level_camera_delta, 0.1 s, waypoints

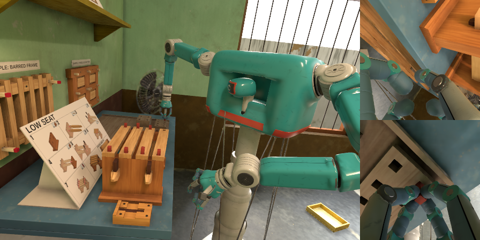R -63 452 1443, 0 100 0, 100 0 1, 6, tips 0 -10 122, 10 0 122, 0 10 122, -9 0 122. L 79 425 576, -61 68 40, -79 -52 -32, 6, tips 0 0 123, 19 0 91, 0 -19 91, -19 0 91. Base. Camera 505, 3 31 95, 99 -10 0

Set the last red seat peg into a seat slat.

R500457498500500500494t500517489i476500483m500475482r525500481 L500500500500500499499t500500501i499500501m500499500r501500501 B501500500
